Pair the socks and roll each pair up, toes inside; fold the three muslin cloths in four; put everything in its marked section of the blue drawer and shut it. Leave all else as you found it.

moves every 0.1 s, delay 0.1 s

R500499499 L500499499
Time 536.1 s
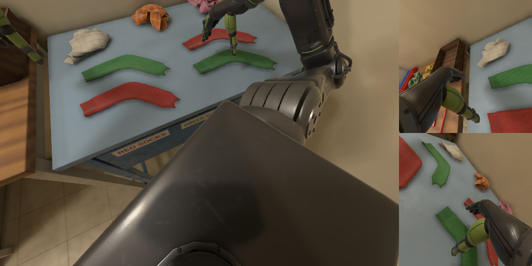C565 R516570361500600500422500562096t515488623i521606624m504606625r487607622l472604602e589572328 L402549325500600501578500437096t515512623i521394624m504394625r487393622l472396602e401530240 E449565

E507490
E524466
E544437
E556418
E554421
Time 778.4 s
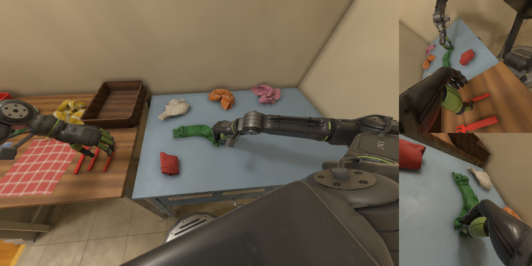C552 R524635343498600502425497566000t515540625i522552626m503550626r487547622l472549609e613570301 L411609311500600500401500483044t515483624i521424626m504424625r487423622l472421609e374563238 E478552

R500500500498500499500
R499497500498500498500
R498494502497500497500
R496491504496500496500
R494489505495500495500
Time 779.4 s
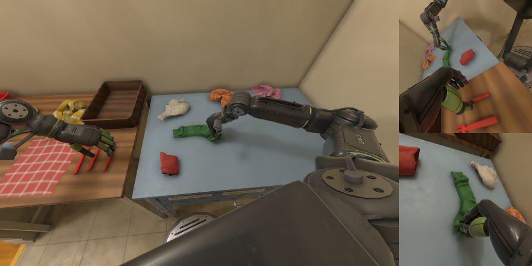C552 R520627347516598485427522565000t515540625i522552626m504550626r487547622l472549609e603574310 L411609311500600500401500483044t515483624i521424626m504424625r487423622l472421609e374563237 E478552

R491491507492499490500
R491492508492500490500
R490494508492500490500
R490496508492500490500
R489498508491500490500
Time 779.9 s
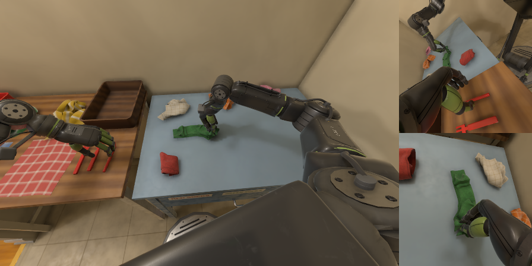C552 R515623351533590470433545559000t515540625i522552626m504550626r487547622l472549609e588575321 L411609311500600500401500483044t515483624i521424626m504424625r487423622l472421609e374563237 E478552

R489500509492500491500
R489501509493500492500
R490503508494500492500
R491505506495499493500
R491506506496500495500
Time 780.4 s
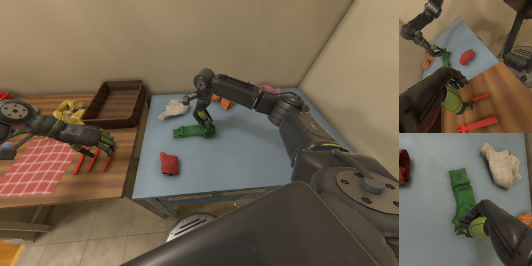C552 R510624355547578458442563552000t515541625i522552626m504550626r487547622l472549609e570575328 L411609310500600500401500484044t515483624i521424626m504424625r487423622l472421609e375563237 E478552

R492507506497500497500
R493507505497500497500
R495506503498500497500
R496504502
R498502502500500500500
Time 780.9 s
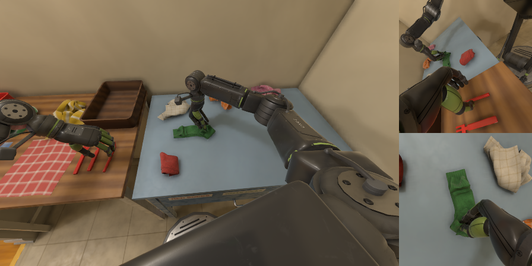C552 R506628358552572453447570548000t515541625i522552626m504550626r487547622l472549609e559576330 L411609310500600500401500483044t515483624i521424626m504424625r487423622l472421609e375563237 E478552

R499500501500500500500
hold
R501499499
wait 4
R502500499
hold
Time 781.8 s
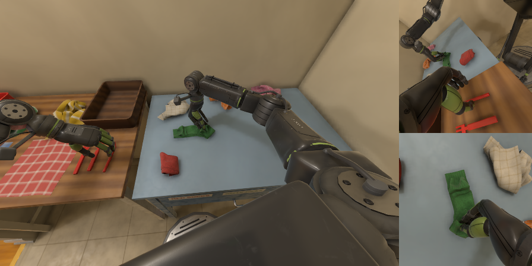C552 R506628358552572453447570548000t515541625i522552626m504550626r487547622l472549609e558576330 L411609310500600500401500483044t515483624i521424626m504424625r487423622l472421609e375563237 E478552

hold
hold
R500498500502500502500t506541476i497478489m501488493r500502500l500502500
R500496500504500504500t503520490i498494496m500501498r499509501l498510501
R501496500505500506500t500490499i499514500m499516500r499519501l499521501
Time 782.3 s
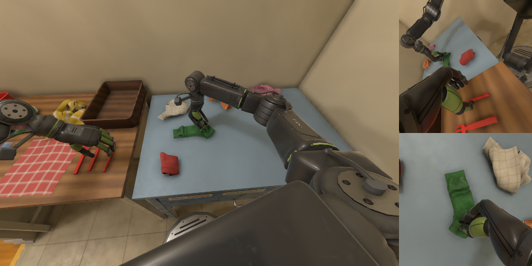C552 R506628358550574455445567550000t516541625i522553626m507552626r487550622l472552609e560576330 L411609310500600500401500483044t515483624i521424626m504424625r487423622l472421609e375563237 E478552

R501497499505500506500t498476500i499518500m498518500r500521501l500522500
R501497499505500505500t499472501i500521499m499522500r501515500
R500497500505500505500t500483500i500513499m500513499r501510499l501509499
R500497500504500506500t500495500m499506500r500507499l501506499
R500496499504500506500i500501500m500501500l501504500
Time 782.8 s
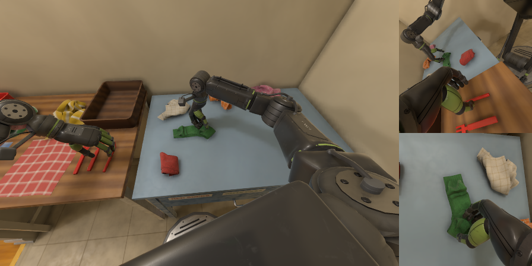C552 R505627359543582462439557555043t515517624i521575625m504575625r487572622l472575609e566577329 L411609310500600500401500483044t515483624i521424626m504424625r487423622l472421609e374563237 E478552

R500496499505500506500t500501500
R501497500505500505500t500501500
R500497500505500505500
R500497500505500506500
R500497499505500506500
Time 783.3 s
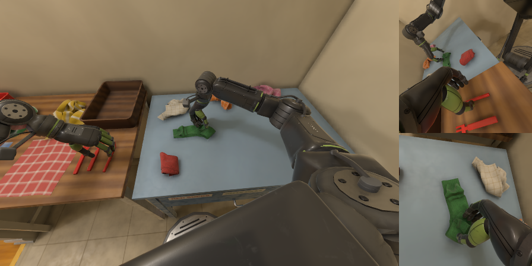C552 R505626360534589470433545559042t515518624i521576625m504576625r487576622l472578609e572577327 L411609310500600500401500483044t515483624i521424626m504424625r487423622l472421609e374563237 E478552

R501497499504500505500
R500498499503500503500
hold
hold
hold
R501499499501500501500e503497500
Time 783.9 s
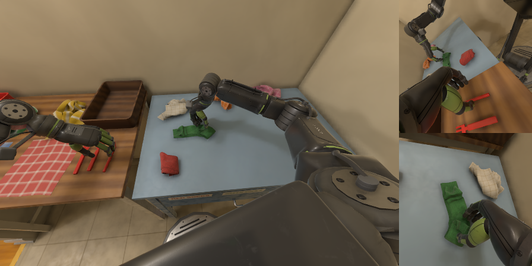C552 R504626360528593475431538561042t515518624i521576625m504576625r487576622l472578609e576578325 L411609310500600500401500483044t515483624i521424626m504424625r487423622l472421609e374563237 E478552

R502499499502500503500
R503498499504500506500
R503499498507500508500
R503500498509501510500
R503500498510501511500
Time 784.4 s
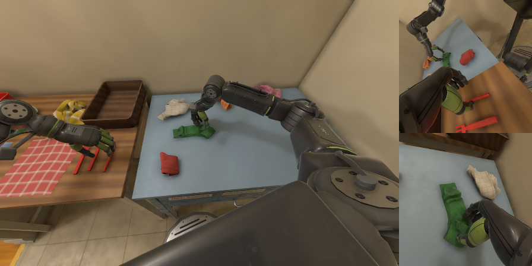C552 R505626360521596481428528563042t515518624i521576625m504576625r487576622l472578609e582578323 L411609310500600500401500484044t515483624i521424626m504424625r487423622l472421609e374563237 E478552

R503500498510500511500
R502500499509500511500
R500501501507500509500
R497500502505500506500
R495500503503500504500
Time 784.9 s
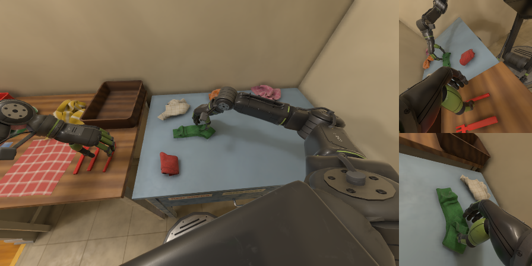C552 R504627361501600499425501566042t515518624i521576625m504576625r487576622l472578609e592580316 L411609311500600500401500483044t515483624i521424626m504424625r487423622l472421609e374563237 E478552

R494500505502500503500
R493500506502500502500
R493499506
R493499506502500501500
R493500505502500502500
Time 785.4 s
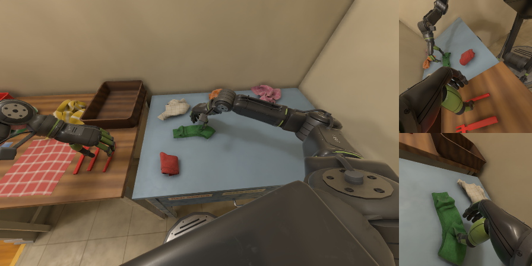C552 R501627364497600502425496566042t515518624i521576625m504576625r487576622l472578609e590582317 L411609311500600500401500484044t515483624i521424626m504424625r487423622l472421609e374563237 E478552

R493500505
R493500506501500501500
R493500506501500501500
R493500505501500502500
R493500505
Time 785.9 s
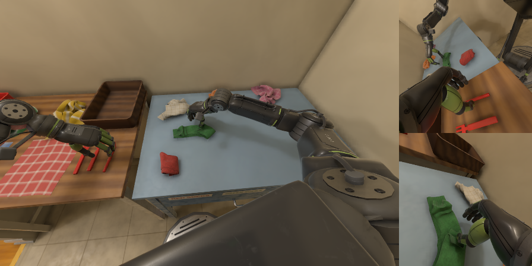C552 R496628368494600504425493566042t515518624i521576625m504576625r487576622l472578609e586584318 L411609310500600500401500483044t515483624i521424626m504424625r487423622l472421609e374563237 E478552

R493500506501500501500
R493498506
R495496505501501501500
R495493504
R496491503501500500500
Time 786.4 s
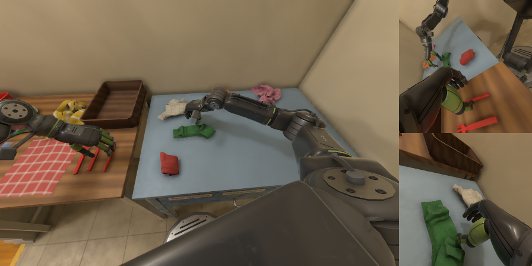C552 R493627371493600506426491566042t515518624i521576625m504576625r487576622l472578609e583584319 L411609310500600500401500483044t515483624i521424626m504424625r487423622l472421609e374563237 E478552

R497490502
R498491501
R499493501
R500495500
R500497500
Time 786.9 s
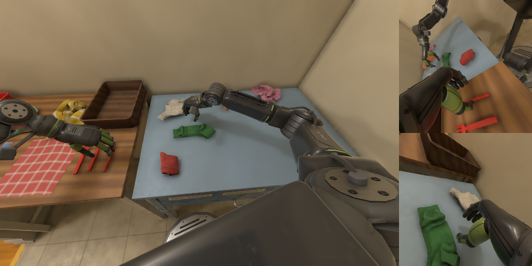C552 R491623372493600506426490566042t515518624i521576625m504576625r487576622l472578609e582583321 L411609310500600500401500483044t515483624i521424626m504424625r487423622l472421609e374563237 E478552

hold
hold
hold
R502499498t500505500i500496500m500495500r500495500l500496500
R503498496
R505498495t500505500i500496500m500495500r500495500l500496500
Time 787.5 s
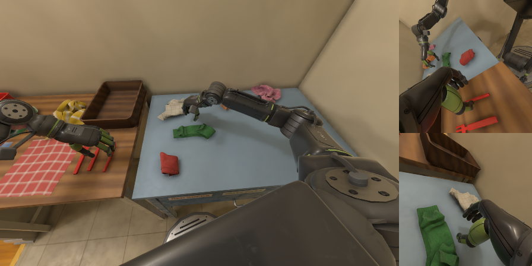C552 R491623372493600506426490566038t515521624i521574625m504573625r487573622l472576609e582583321 L411609310500600500401500483044t515483624i521424626m504424625r487423622l472421609e374563237 E478552

R507498494t500500499i500501500m500499500l500497500
R509498491t501510498i500495499m500497499
R511497490t500501500i500497500m500499500l500498500
R513497488t501511498i500494499m500496499
R514497486t499497501i500500501m500500501e517493493
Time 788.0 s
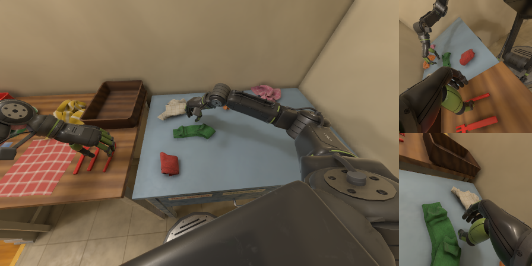C552 R495622369493600507426490566026t516528623i521569625m504569625r487570622l472572609e586582319 L411609310500600500401500483044t515483624i521424626m504424625r487423622l472421609e374563237 E478552

R515497486
R515496487
R514497488500500501500m500501500
R512498489
R509498491
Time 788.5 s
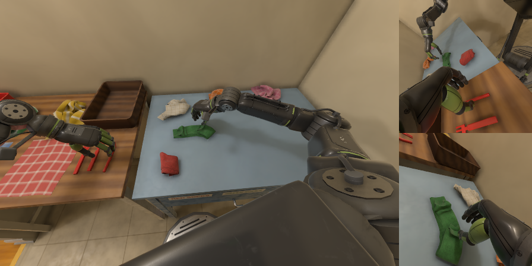C552 R502621362492599507426489566028t515525624i521569626m504569626r487570622l472571609e595579314 L411609311500600500401500483044t515483624i521424626m504424625r487423622l472421609e374563237 E478552

R507498493
R506499494
R504499496
hold
hold
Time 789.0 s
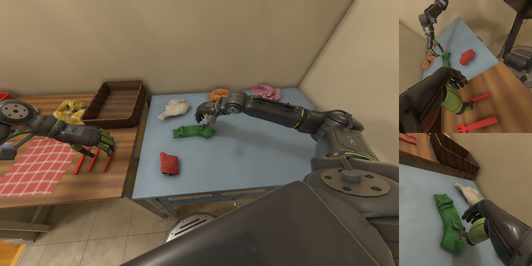C552 R506621359491599507426489566029t515525624i521569626m504569626r487570622l472571609e599577312 L411609311500600500401500483044t515483624i521424626m504424625r487423622l472421609e374563237 E478552

R500499499
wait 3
R501499498500499499500t500495500i500504500m500504500r500504500l500504500
R502499497499499498500
R503500495498499497500
R504501493497499495500
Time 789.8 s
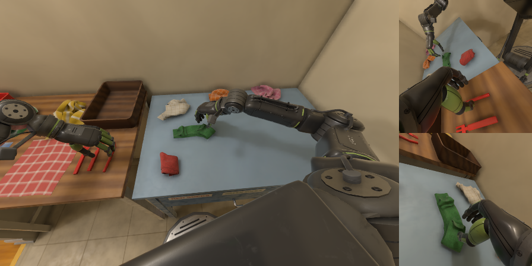C552 R507621358493600505425491566036t515521624i521572626m504573626r487573622l472575610e599577312 L411609311500600500401500484044t515483624i521424626m504424625r487423622l472421609e374563237 E478552

R505502492495499494500
R505502492495499494500
R505502492495498494500
R505502492496498494500
R503503495497499495500
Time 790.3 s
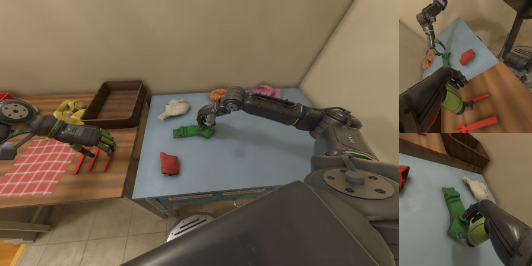C552 R510623354505600496423507564038t515520624i521573626m504573626r487574622l472575609e598576314 L411609311500600500401500483044t515483624i521424626m504424625r487423622l472421609e374563237 E478552

R501504497498500497500
R500506499498500499500
R498507501
R497506502501500501500
R496505503
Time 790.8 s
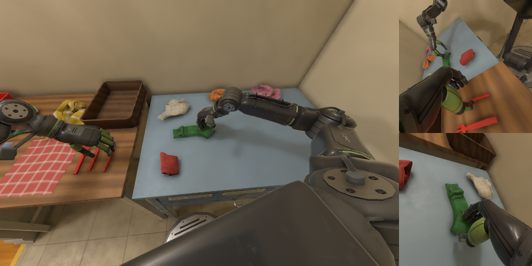C552 R510626354508599494423510563038t515520624i521573626m504573626r487574622l472575609e596577315 L411609311500600500401500483044t515483624i521424626m504424625r487423622l472421609e374563237 E478552

R496505503502500502500
R495504503503500504500
R496504503503500504500
R496504504503500504500
R496504504503500504500
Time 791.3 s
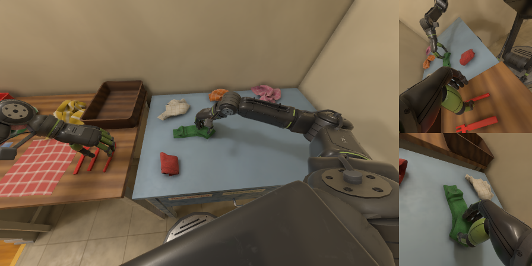C552 R507629356503600498423504563038t515520624i521573626m504573626r487574622l472575609e596580314 L411609311500600500401500483044t515483624i521424626m504424625r487423622l472421609e374563237 E478552

R496504503503500503500
R497504502503500503500
R498504501503500503500
R499504501502500502500
R499503501502500502500
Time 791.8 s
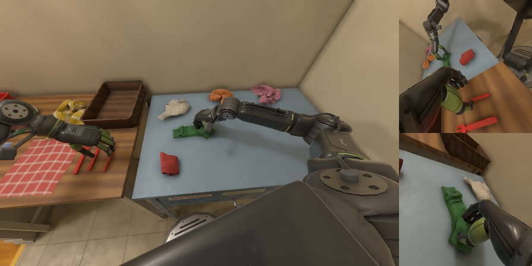C552 R505632358497600503423496563038t515520624i521573626m504573626r487574622l472575609e596582313 L411609311500600500401500483044t515483624i521424626m504424625r487423622l472421609e374563237 E478552

R498502501
R499501500501500501500
hold
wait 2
Rt500506501i500494500m500494500r500495500l500496500
R500500499t500506500
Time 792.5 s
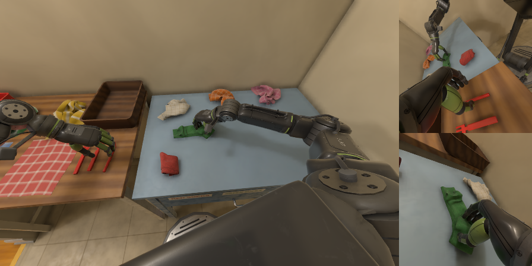C552 R504633359495600505423493563038t515520624i521573626m504573626r487574622l472575609e596583312 L411609311500600500401500483044t515483624i521424626m504424625r487423622l472421609e374563237 E478552

Rt500506500i500494500m500494500r500495500l500496500
Rt500506500i500494500m500494500r500495500l500495500
Ri500494500m500494500r500495500l500495500
Rt500505500i500493500m500494500r500495500l501494500
Rt500506499i500493499m500494499r500495500l501494500
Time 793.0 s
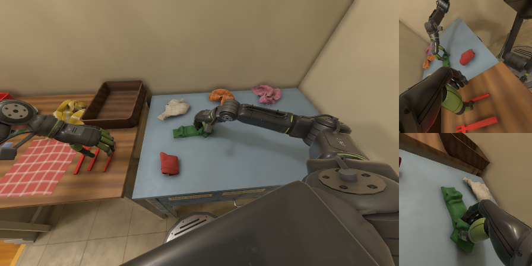C552 R504633359495600505423493563022t515527625i521564626m504564626r487566622l472568610e596583312 L411609311500600500401500483044t515483624i521424626m504424625r487423622l472421609e374563237 E478552

Rt500507499i500493499m500494499r500495500l500494500
Ri500494500m500494500r500495500l500494500
Rt500505500i500495500m500495500r500495500l500494500
Rt500505500i500494500m500494500r500494500l500494500
Rt500506500i500493499m500493499r500494500l500494500
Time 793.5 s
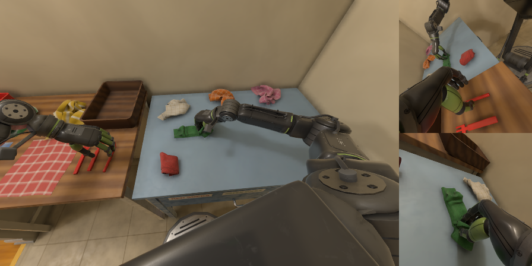C552 R504633359495600505423493563008t515533625i521555626m504556626r487558622l472558610e596583312 L411609311500600500401500483044t515483624i521424626m504424625r487423622l472421609e374563237 E478552

Rt500508499i500492498m500493499r501494500l500494500
Rt500504499m500493499r501494500l500494500
Rt501514496i499492497m500495497r500493499
Rt503531488i498484494m501491495
Rt506545476i497476488m501487492
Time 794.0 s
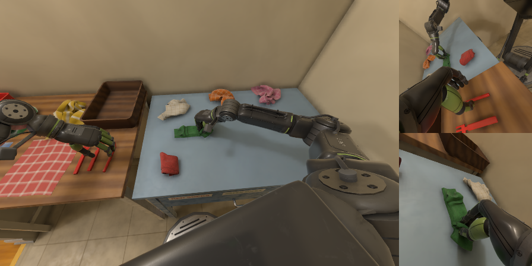C552 R504633359495600505423493563004t514532626i522551626m504552627r487550622l472550610e596583312 L411609311500600500401500483044t515483624i521424626m504424625r487423622l472421609e374563237 E478552

Rt507548473i497474487m501486492
Ri497473486
hold
R500500500
hold
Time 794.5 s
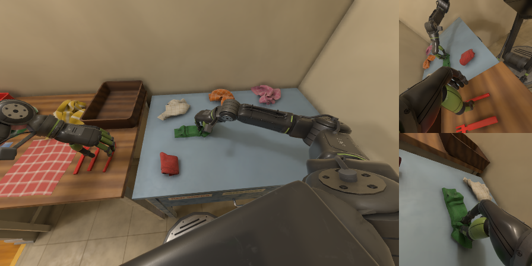C552 R504633359495600505423493563001t516536625i521552626m509553627r487547621l472549610e596583312 L411609311500600500401500483044t515483624i521424626m504424625r487423622l472421609e374563237 E478552

hold
hold
hold
hold
hold
R499500500
hold
hold
R500500499
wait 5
R500500499499500500500
R501499499499500499500
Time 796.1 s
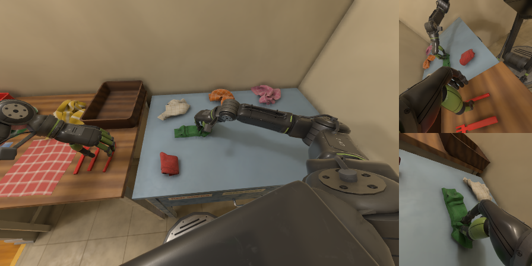C552 R504633359495600505423493563001t516536625i521552626m509553627r487547621l472549610e595583312 L411609311500600500401500483044t515483624i521424626m504424625r487423622l472421609e374563237 E478552

R501497498498500498500
R502495498497500497500
R503494498496500496500
R504493498496500495500
R504493497494500493500
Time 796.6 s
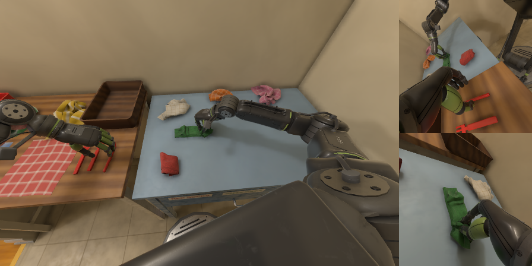C552 R505631358501600499423501563001t516536625i521552626m509553627r487547621l472549610e594582314 L411609311500600500401500483044t515483624i521424626m504424625r487423622l472421609e374563237 E478552

R503493497493500491500
R502494498492500490500
R502495498491500490500
R502496499490500488500
R502497499490500487500
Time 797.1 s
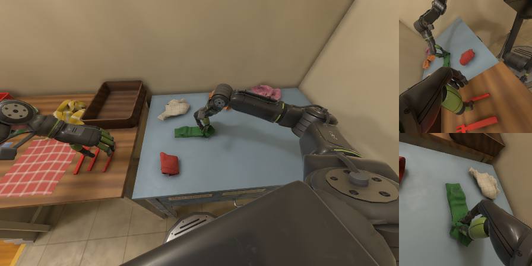C552 R508628356520596482426527561001t516536625i521551626m509553627r487547621l472549610e586579321 L411609311500600500401500483044t515483624i521424626m504424625r487423622l472421609e374563237 E478552

R501498498490500487500
R502498498490500487500
R502498498490499488500
R502498498490499488500
R502498498490500488500
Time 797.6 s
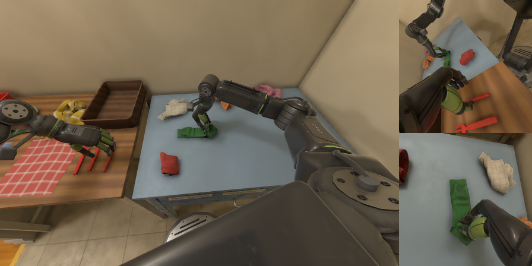C552 R509628355540585466434552554001t516536625i521551626m509553627r487547621l472549610e576578326 L411609310500600500401500483044t515483624i521424626m504424625r487423622l472421609e374563237 E478552

R501498498491500489500
R501499498493500491500
R502499499494500493500
R502499499496500495500
R501499499498500496500
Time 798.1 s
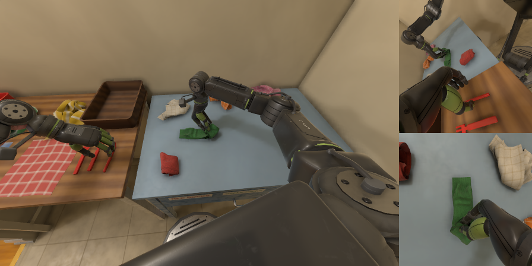C552 R510627354553572455445570545001t516536625i521551626m509553627r487547621l472549610e565576329 L411609310500600500401500483044t515483624i521424626m504424625r487423622l472421609e375563237 E478552

hold
hold
hold
R501500499500500501500
R500501500501500502500
R499502501502500503500e504498500
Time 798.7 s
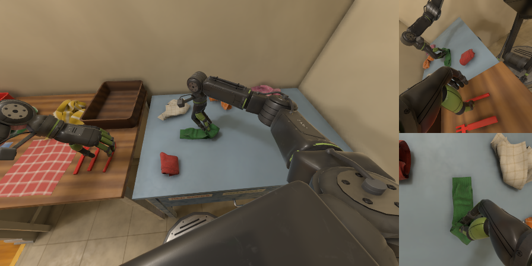C552 R510627354555570454446571545001t516536625i521551626m509553627r487547621l472549610e563576329 L411609310500600500401500483044t515483624i521424626m504424625r487423622l472421609e375563237 E478552

R498502501503500504500
R498503502505500506500
R497505502505500507500
R498505502504500506500
R498503502504500505500
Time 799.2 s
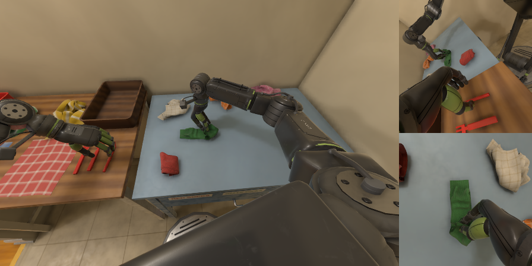C552 R509629356548577459440563549001t516536625i521551626m509553627r487547621l472549610e567576329 L411609310500600500401500483044t515483624i521424626m504424625r487423622l472421609e374563237 E478552

R499502501504500503500
R500501500502500502500
hold
R500500499
R500500499
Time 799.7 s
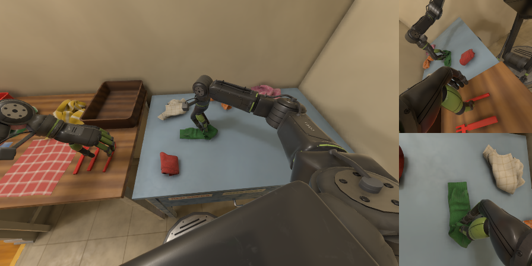C552 R508631357544582463437558552001t516536625i521551626m509553627r487547621l472549610e569577328 L411609310500600500401500483044t515483624i521424626m504424625r487423622l472421609e374563237 E478552

hold
R501499499501500501500t506544475i497474486r500501500
R500499500503500503500t503533484i498484492m496492494r500506501l499505500
R500499500505500505500t500508496i500503499m496504498r500511501l499514501
R500498500506500506500t499489500i499516500m497514499r499519501l500520500
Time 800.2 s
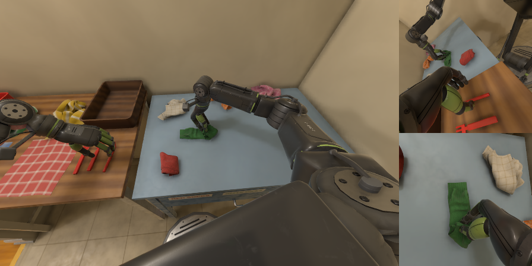C552 R507631357542583465436555553001t516536625i522552626m508554627r487548621l472550610e570578327 L411609310500600500401500483044t515483624i521424626m504424625r487423622l472421609e375563237 E478552

R500498500505500506500t499485500i498518500m498514499r500514500
R500498500505500506500t500483500i498517498m498514499r501509499l501507499
R500498500505500507500t500492500i499507499m499506500r501506499l501505499
R499498500505500507500t500499500i500501500m500501500
R500498500505500506500i500498501
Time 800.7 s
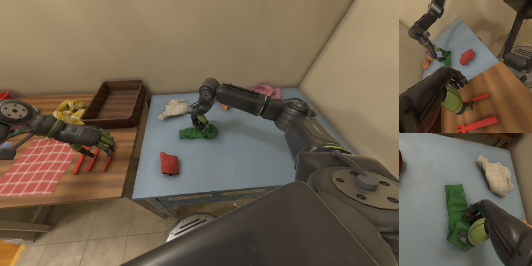C552 R506631358531591474429540558035t515522624i521572625m504571625r488568621l472570609e578579324 L411609310500600500401500483044t515483624i521424626m504424625r487423622l472421609e374563237 E478552

R500497500506500506500t500508499i500499500r500499500l500498500
R500497500506500507500t500501500i500499500r500501500l500501500
R500497499505500507500l500501500
R501497499505500506500
R501497498505500506500
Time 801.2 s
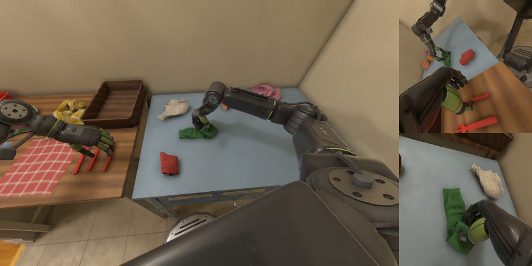C552 R506630358521596483426527561030t515525624i521570625m504570625r487570621l472572609e583579322 L411609310500600500401500483044t515483624i521424626m504424625r487423622l472421609e374563237 E478552

R501497498505500506500
R501497499503500504500
hold
hold
hold
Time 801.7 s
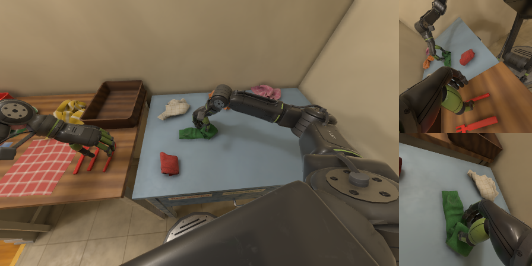C552 R505629358513599490424517562031t515524624i521570625m504570625r487571621l472572609e588580319 L411609311500600500401500483044t515483624i521424626m504424625r487423622l472421609e374563237 E478552

hold
R501498499
R501496499501501501500
R501494499502501502500
R502493498502500503500
R503492497503500505500
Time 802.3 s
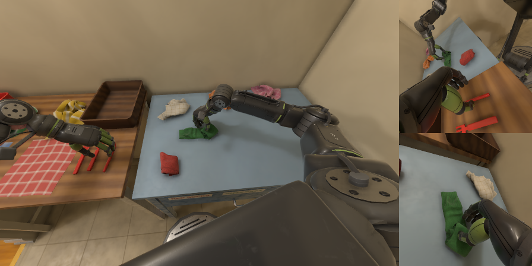C552 R506628358512599491424514563031t515524624i521570625m504570625r487571621l472572609e589579319 L411609310500600500401500484044t515483624i521424626m504424625r487423622l472421609e374563237 E478552

R504491496504500506500
R506491495506500507500
R507490494507499509500
R509490492507499510500
R509491492507499510500
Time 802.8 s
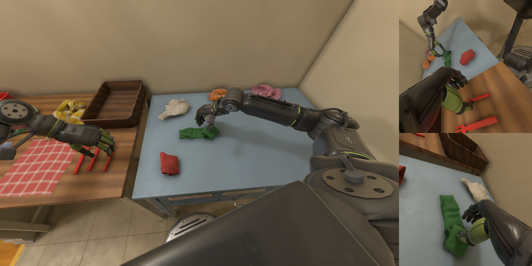C552 R508623357498600501422498563031t515524624i521570625m504570625r487571621l472572609e597578314 L411609310500600500401500483044t515483624i521424626m504424625r487423622l472421609e374563237 E478552

R509493492508499509500
R509496492507500508500
R507497494505500507500
R506497495504499506500
R504498496503499504500
